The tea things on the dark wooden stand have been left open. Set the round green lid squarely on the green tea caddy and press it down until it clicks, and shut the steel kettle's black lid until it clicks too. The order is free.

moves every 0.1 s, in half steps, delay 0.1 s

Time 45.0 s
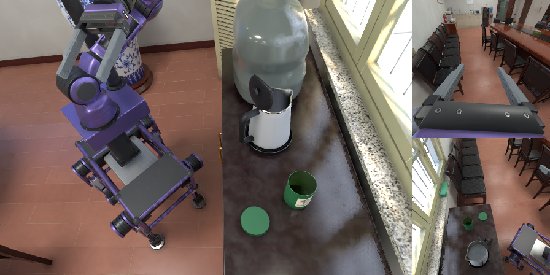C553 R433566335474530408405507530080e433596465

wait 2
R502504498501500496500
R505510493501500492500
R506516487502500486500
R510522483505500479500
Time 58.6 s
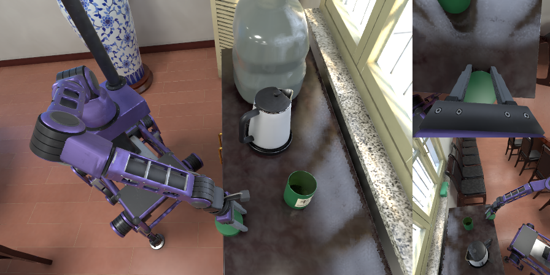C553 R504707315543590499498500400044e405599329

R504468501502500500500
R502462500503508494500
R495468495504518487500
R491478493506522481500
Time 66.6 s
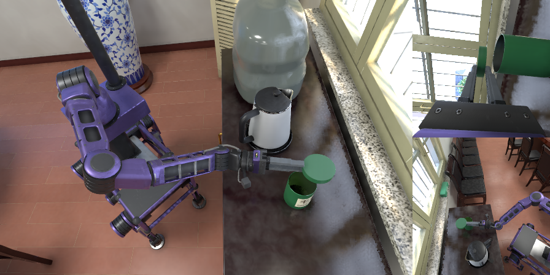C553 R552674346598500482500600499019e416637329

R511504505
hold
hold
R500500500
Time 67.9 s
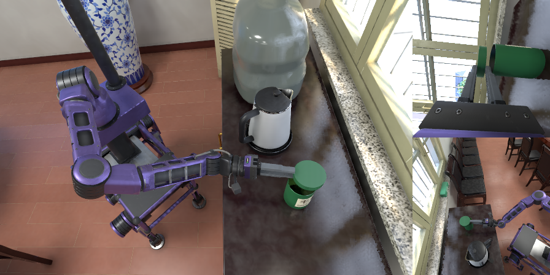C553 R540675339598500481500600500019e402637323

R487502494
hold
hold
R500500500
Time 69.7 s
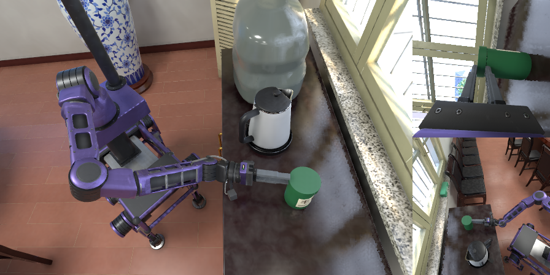C553 R539680337598500481500600499019e402640323

R500510500
R500510500
R500510500
R500508500
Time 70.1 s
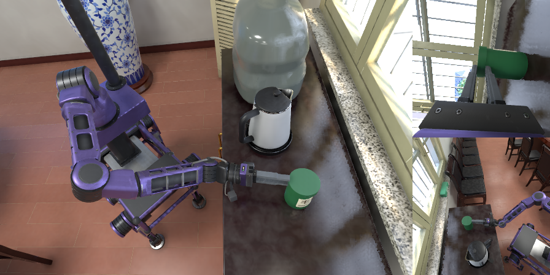C553 R539682337598500481500600499019e402642323

hold
R500502500
hold
hold
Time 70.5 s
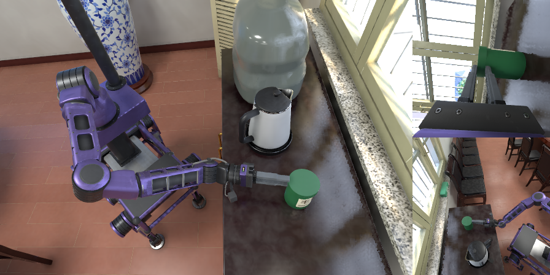C553 R539683337598500481500600499019e402643324

hold
hold
hold
hold
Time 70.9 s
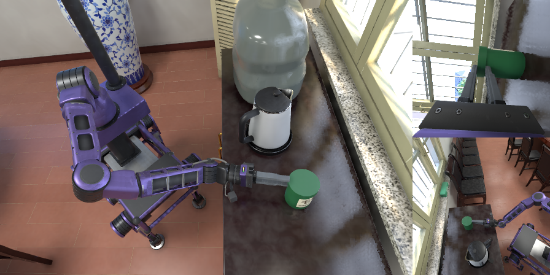C553 R539683337598500481500600499019e402643324

R500500500500500500515
hold
hold
hold
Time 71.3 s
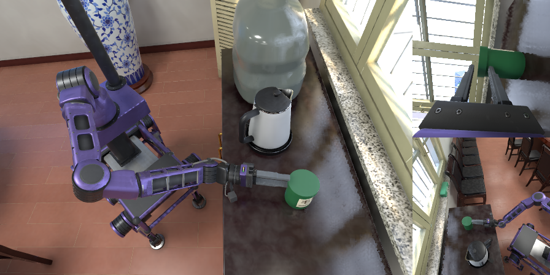C553 R539683337598500481500600499034e402643324

R496500500
R486500502
R480498502500500504500
R482492502504500518500
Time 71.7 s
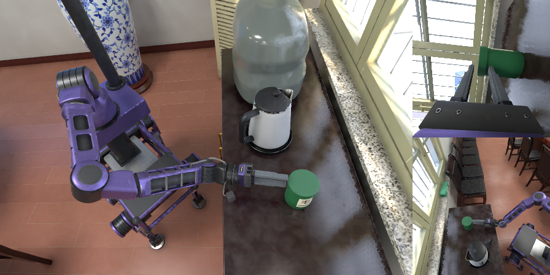C553 R537683338598501481499600500034e401641323

R486486502505500528466
R493482505505500528500
R497480506505498526500e535360524
R499488508505498526500e570316562
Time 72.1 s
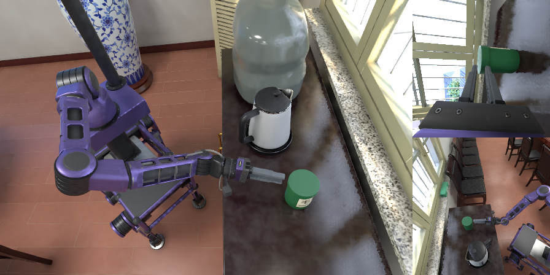C553 R534679338596521483479598504004e404618324

R502480502503500522500e587312600
R505474495502502518500e577346613
R507470493504502520500e558384608
R511474493505502526500e540410598
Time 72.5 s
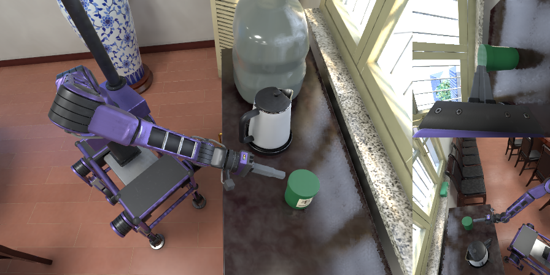C553 R535675338592536484464593506000e420584346

R516476496506502530500e528434583
R522484497506502532500e522458562
R528492495506500533500e522480546
R532498494506500533500
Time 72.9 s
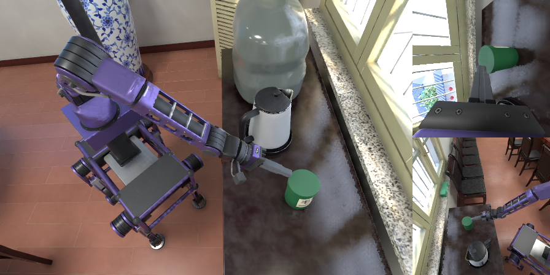C553 R540671337581557485444582511000e425574359

R532504494506500533500
R532510494506500533500
R533516494504500534500e538544499
R532520496504500534500e539556493
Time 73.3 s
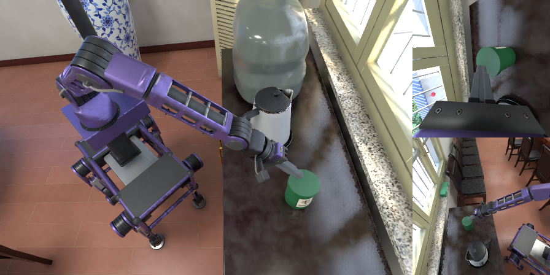C553 R547673336564576489425565514000e432581361

R523524493506502532500e539566491
R518524496505502526500e535564494
R512520497502500520500e528556497
R506510497501500510500
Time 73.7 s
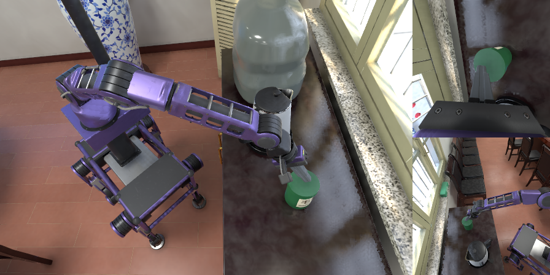C553 R551678334547588491414548516000e440594359

hold
hold
hold
R500502500
R500506500
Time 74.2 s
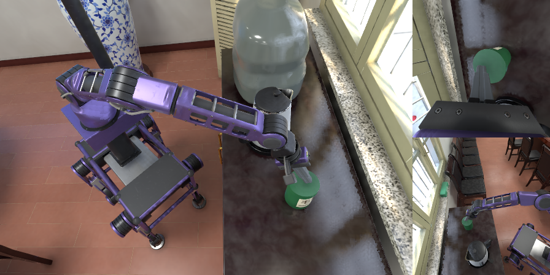C553 R552678334546588491413547517000e440595359

R500510500
R500512500e499510490
R500512500e499512488
R500512500e499510492
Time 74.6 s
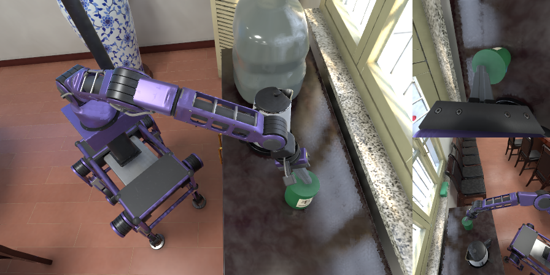C553 R552680334546588491413547517000e440597358

R500512500e499510492
R500518500e499512492
R500522500e501514494
R500526500e503516496
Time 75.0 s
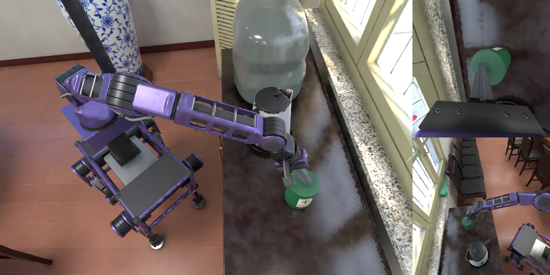C553 R552681334547588491414548516000e440598356

R502502500500500500500
R502500500500500502500
hold
hold
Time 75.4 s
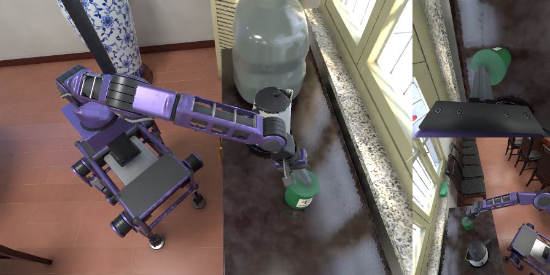C553 R552681334546588491413547516000e440599356

R500504500
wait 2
R500486500
R498468502500500500540
R491446505500500500540
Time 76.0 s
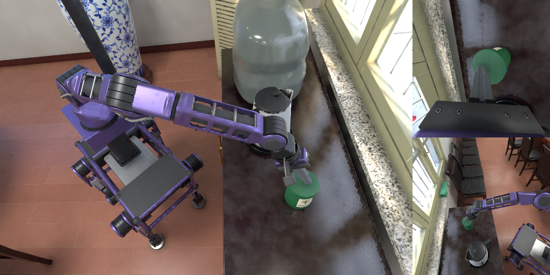C553 R552678335546588491413547516004e439597356

R481438506500500500540
R459440513500500500540
R441448525502500502540
R429452529502500500533
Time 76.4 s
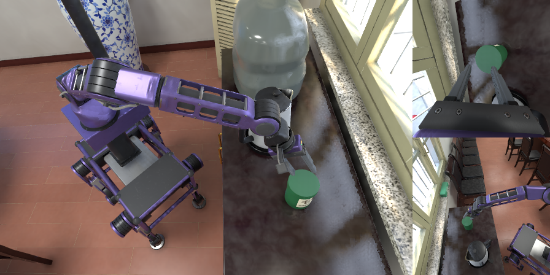C553 R543665338546588491413547517061e430583357

R429456527
R442464521500500502500
R460476517
R479490511
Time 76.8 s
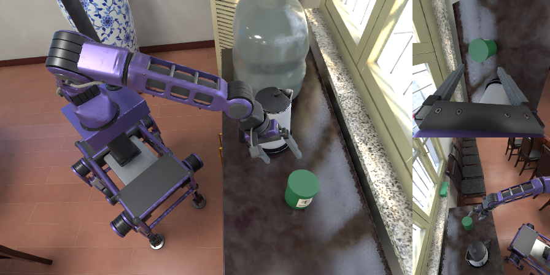C553 R531657343546588491413547517080e419570359

hold
R500502500
hold
hold
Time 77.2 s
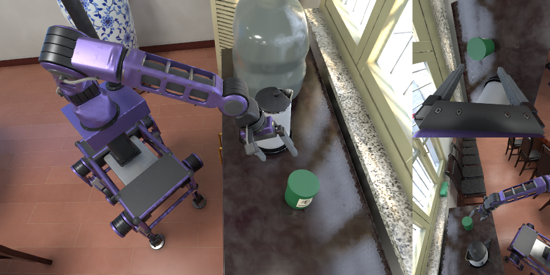C553 R530656343546588492413547517080e418569359

hold
hold
hold
hold
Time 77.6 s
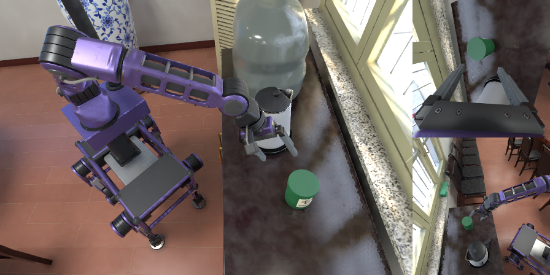C553 R530656343546588492413547517080e418569359

hold
hold
hold
hold
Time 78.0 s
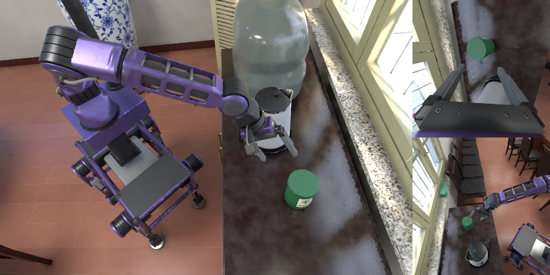C553 R530656343546588492413547517080e418569359

done
